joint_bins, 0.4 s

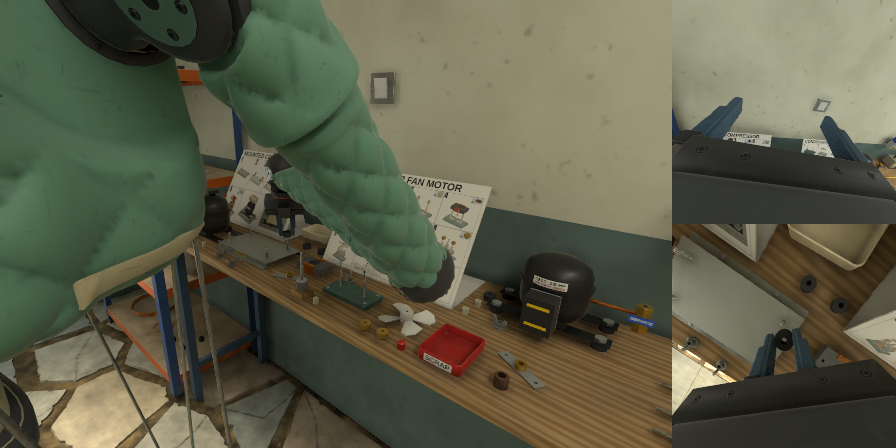R joints 40 15 -63 103 -148 92 35, 682 136 88, 26 16 -95, 53 -85 0, 24. L joints 18 56 21 143 -117 61 24, 593 371 670, 91 -41 -7, -41 -91 2, 110. Torso joints 821. Base. Camera -177 -509 459, 83 46 -31, 48 -87 0

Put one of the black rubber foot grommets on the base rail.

128 123 129 117 126 123 123 43 128 128 128 128 128 128 128 255 127 128 128 128
